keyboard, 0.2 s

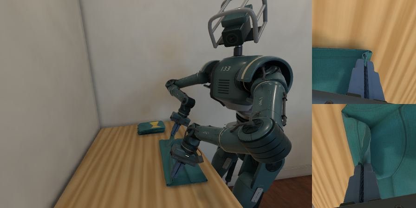R 75 412 930, -48 87 -5, 87 49 8, 3. L 44 460 611, -49 87 -7, -86 -50 -8, 3. Base. Camera 510, -2 23 97, 100 7 0

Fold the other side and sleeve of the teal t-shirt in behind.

R> d13 f10 w1 j2 x3 L> d5 f4 w1 j2 z2
